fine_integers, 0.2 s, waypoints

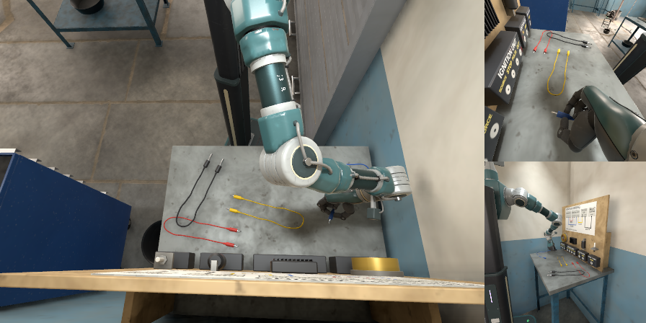R 400 -409 870, 10 -43 -90, -98 12 -16, 1, tips 18 35 105, 18 57 107, 6 44 66, -10 41 58, -21 41 53. Base. Camera 232 -627 1705, -18 32 -93, 93 36 -5
39983,-40944,86976,18648,-21862,5847,84,1779,3473,10545,1849,5711,10737,648,4404,6556,-960,4139,5820,-2124,4081,5277,0,0,0

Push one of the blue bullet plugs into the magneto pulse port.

43542,-43608,87814,21451,-19521,6689,59,1879,3773,10445,1863,5377,10577,647,4431,6546,-1060,4239,5720,-2124,4081,5177,-1,1,0
